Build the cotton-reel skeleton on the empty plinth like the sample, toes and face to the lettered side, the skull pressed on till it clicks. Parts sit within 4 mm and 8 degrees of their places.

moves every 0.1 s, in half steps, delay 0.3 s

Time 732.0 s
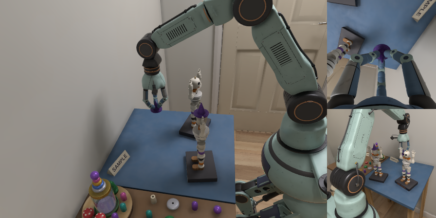C536 R482631451500600500409500542012t500488646i513508646m487507646e561539428

R565418525
R571428529500502498500
R579440531
R587456532500504498500
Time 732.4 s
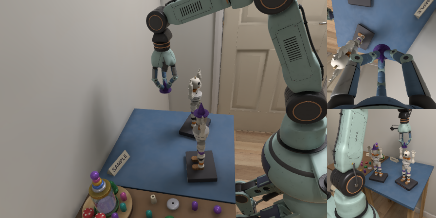C536 R495612456500600500410500543012t500488646i513508647m487507646e575532426

R589472534
R577494531500502498500
R559512524500502498500
R533524513
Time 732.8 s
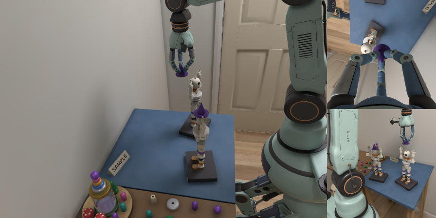C536 R514601462500600499411501545012t500488646i513508647m487507646e589527421

R512526506t500510495i486491492m513493493
Rt500508496i488493493m511495494
R500506500
hold
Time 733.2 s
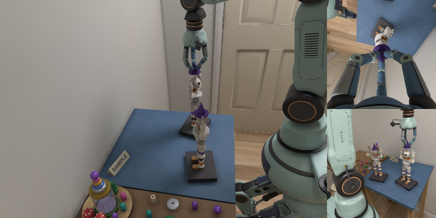C536 R522605466501600499411501546012t500488646i513508647m487507646e593526419

hold
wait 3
R502506500500500502500
R502512498498500504500
R502514498
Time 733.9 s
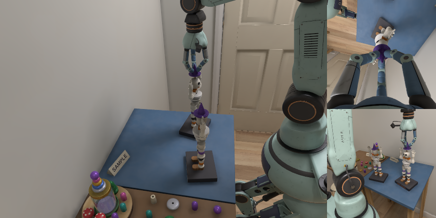C536 R522606466501600499411502546012t500488646i513508647m487507646e593526419

R502514500
R500514500
R500512500
R500510500
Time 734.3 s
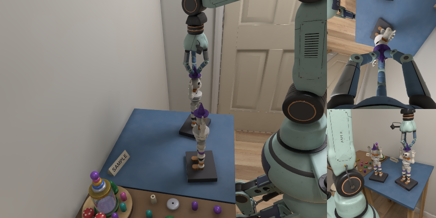C536 R523608465500600498411500545012t500488646i513508647m487507646e593526419

R500508500
hold
hold
hold
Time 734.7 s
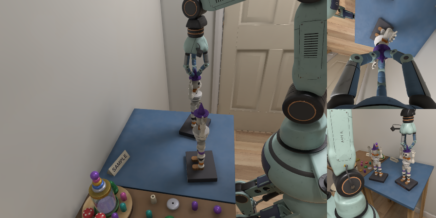C536 R523611465500600498411500546012t500488646i513508647m487507646e592526419

Rt500504498i493496496m505497497
Rt500501500i499500500m501500500
Rt500498500i502501500m498501500
Rt500496500i504502500m497502500
Rt500488500i509505500m491505500
Rt500489500i508504500m491505500
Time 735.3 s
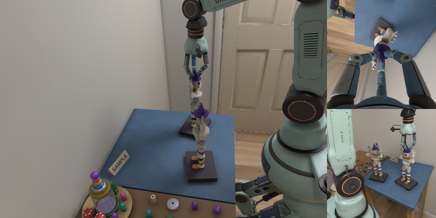C536 R523611465500600498411500546014t500487647i514509647m487508646e592526419

Ri505503500m494503501
hold
hold
hold
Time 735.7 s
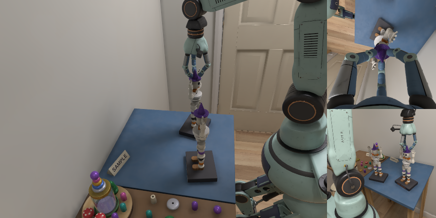C536 R523611465500600498411500546033t500476647i521513647m479512646e592526419

Ri500499500
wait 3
R500488500
R500472496
R501452484
R503436468
R504436448
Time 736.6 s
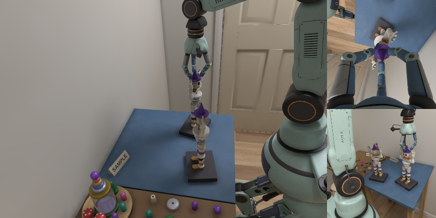C536 R523609465499600498411500546035t500474647i522512647m478513647e593526418

R505446434
R505458436
R504468446
R501480464
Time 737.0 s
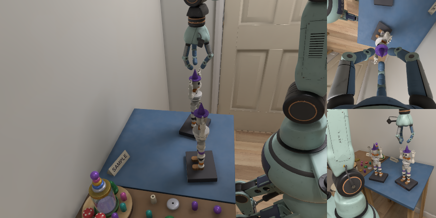C536 R523596457499600499411500546035t500474647i522512647m478513647e600525415

R501488478
R500494490
hold
hold
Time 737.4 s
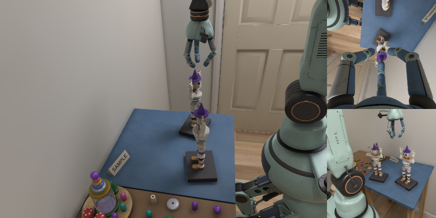C536 R524590446499600499411500546035t500474647i522512647m478513647e605525414

hold
hold
hold
hold
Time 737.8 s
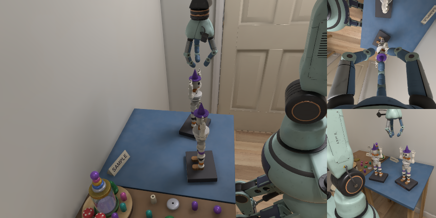C536 R523590445499600499411500546035t500474647i522512647m478513647e605525414

hold
hold
hold
hold
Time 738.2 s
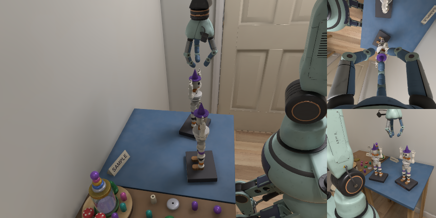C536 R523590445499600499411500546035t500474647i522512647m478513647e605525414

hold
hold
hold
hold
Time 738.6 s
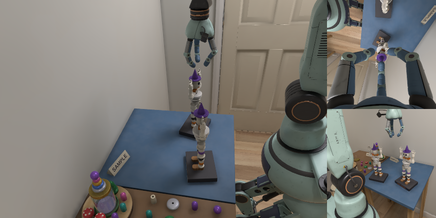C536 R523590445499600498411500546035t500474647i522512647m478513647e605525414

done
